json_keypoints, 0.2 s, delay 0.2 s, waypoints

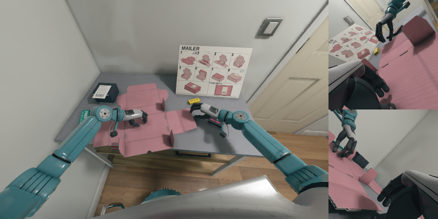R 496 -262 36, 45 40 -80, 59 53 60, 25, tips 15 27 124, 21 67 125, 4 67 125. L 501 42 22, 7 -20 -98, -34 92 -21, 24, tips 15 -27 124, 21 -66 126, 4 -67 126. Base. Camera 132 -15 582, 61 -12 -78, -19 -98 0
{"right": {"points": [442.2, -310.4, 132.4, 482.3, -274.4, 22.8, 509.2, -250.3, 49.9], "thumb": [14.7, 26.7, 124.1], "index": [20.9, 66.9, 125.3], "middle": [4.1, 66.9, 125.4]}, "left": {"points": [492.2, 65.7, 138.9, 493.1, 62.5, 17.0, 507.9, 21.9, 26.2], "thumb": [15.3, -27.3, 123.8], "index": [20.8, -66.4, 125.7], "middle": [4.2, -66.7, 125.6]}, "base": [0.0, 0.0, 0.000]}

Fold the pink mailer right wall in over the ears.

{"right": {"points": [445.5, -286.2, 128.8, 482.9, -253.2, 16.4, 514.9, -223.9, 48.6], "thumb": [15.1, 21.4, 124.1], "index": [20.9, 71.4, 125.3], "middle": [4.1, 71.3, 125.4]}, "left": {"points": [492.2, 65.3, 133.0, 492.5, 64.9, 10.6, 507.9, 20.2, 20.3], "thumb": [14.6, -24.8, 125.4], "index": [20.8, -66.6, 125.8]}, "base": [-0.2, -0.2, 0.000]}
